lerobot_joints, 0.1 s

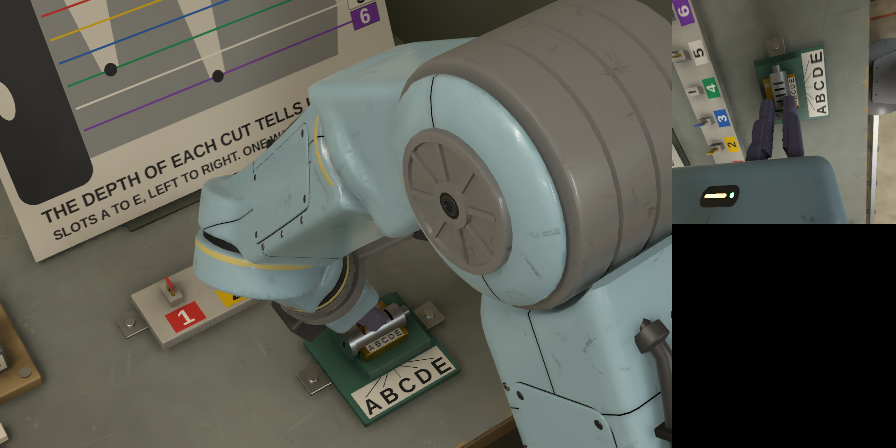R joints 0 30 3 117 -62 52 -62, 505 -80 68, 1 -50 -86, -100 0 -1, 11. Torso joints 465. Camera 118 228 770, 52 -37 -77, -55 -83 3
{"j1.pos": -0.1, "j2.pos": 30.4, "j3.pos": 2.7, "j4.pos": 117.4, "j5.pos": -62.1, "j6.pos": 52.0, "j7.pos": -62.4, "grip.pos": 15, "t1.pos": 465.2}

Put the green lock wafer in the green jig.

{"j1.pos": -0.3, "j2.pos": 31.2, "j3.pos": 2.4, "j4.pos": 117.7, "j5.pos": -62.6, "j6.pos": 51.0, "j7.pos": -61.0, "grip.pos": 0, "t1.pos": 465.2}
